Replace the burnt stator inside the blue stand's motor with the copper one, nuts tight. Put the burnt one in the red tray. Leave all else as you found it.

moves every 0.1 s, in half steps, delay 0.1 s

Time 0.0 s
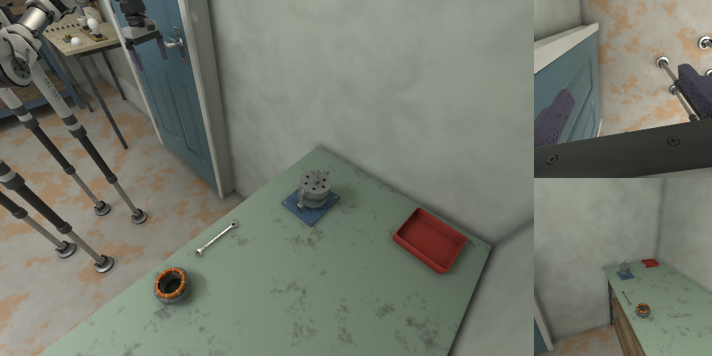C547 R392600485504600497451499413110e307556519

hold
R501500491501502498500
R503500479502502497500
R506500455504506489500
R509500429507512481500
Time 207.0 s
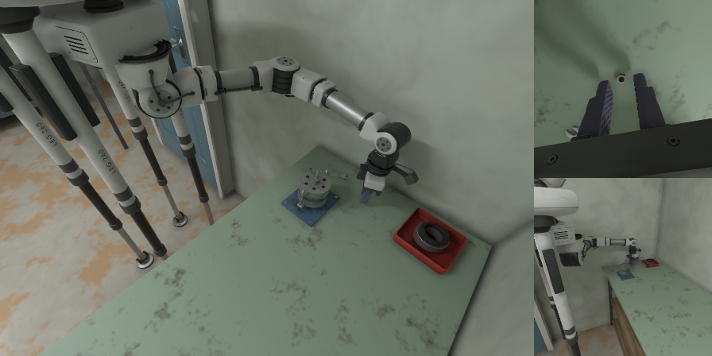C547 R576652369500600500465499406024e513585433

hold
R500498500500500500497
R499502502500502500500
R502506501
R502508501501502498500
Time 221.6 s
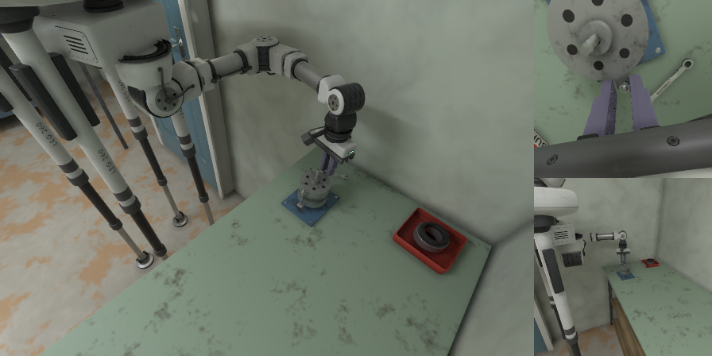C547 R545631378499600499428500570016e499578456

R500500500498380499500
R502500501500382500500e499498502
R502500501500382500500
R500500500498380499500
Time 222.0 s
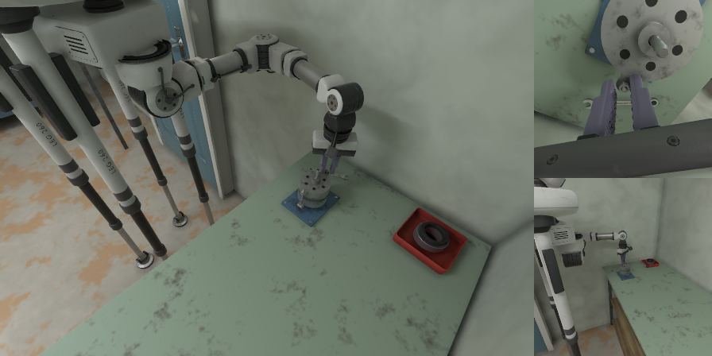C547 R545631378501600499400501499016e499577456

R499500502498380499500
R499500502498382499500
R500500500498382499500
R500500500498380499500e502496497
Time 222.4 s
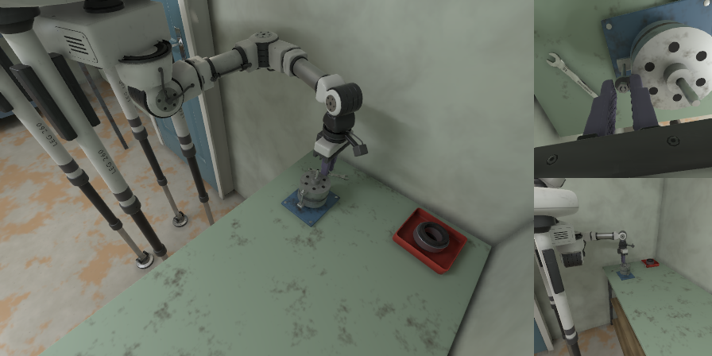C547 R545631378502600500439501421016e499575456

R500500500499380502500
R500500500499382502500
R500500500498382499500
R500500500498380499500
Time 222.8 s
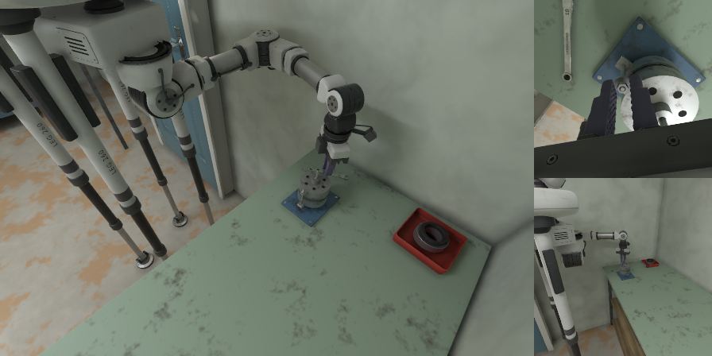C547 R545631378501600501524501403016e499574455

R500500500500380500500e500496500
R500500500500382500500
R500500500500382500500
R500500500498388499500
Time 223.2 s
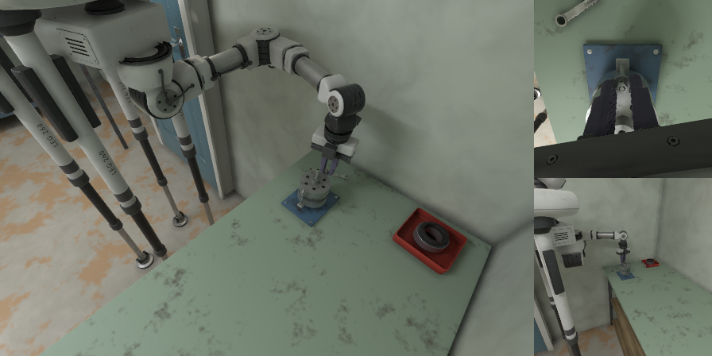C547 R545631378500600502591501458016e499572455

R500500500498430499500
R500498500500476500500
hold
hold
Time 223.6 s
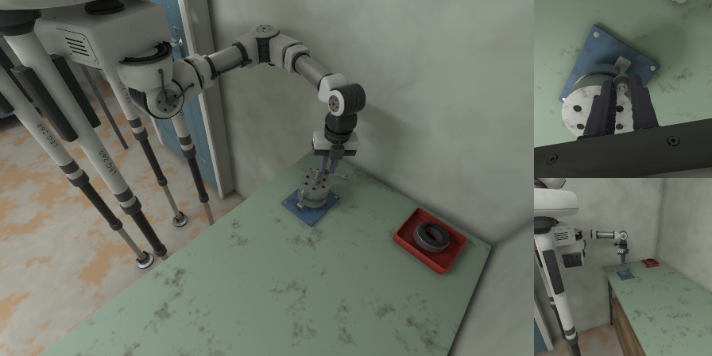C547 R545631378499600501600501500016e499571455

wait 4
R499502502
hold
R500500500
hold
R500500500500500500492
hold
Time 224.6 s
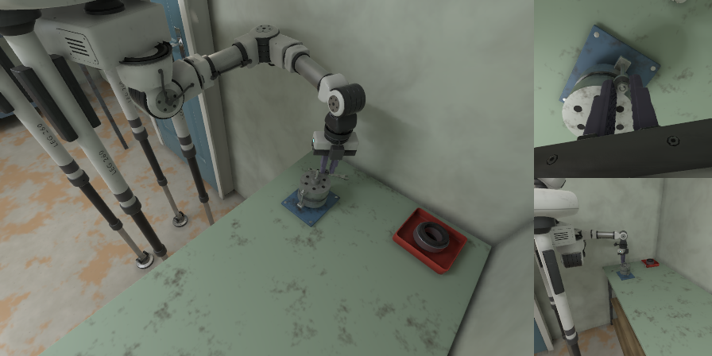C547 R545631378499600501600501499016e499571455

R502500501500528500500
R502500501500576500500e503514499
R502500501500608500500
R502500501500618500500
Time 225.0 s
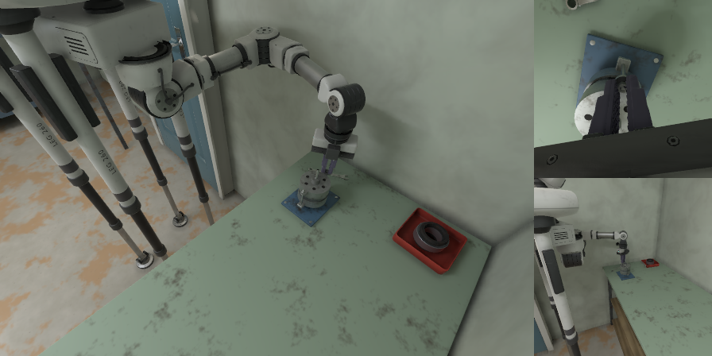C547 R545631378499600501593501463009e499572455

R502500501503618499497
R502500501503618499500
R503500499500620500500e498510503
R503500499500620500500
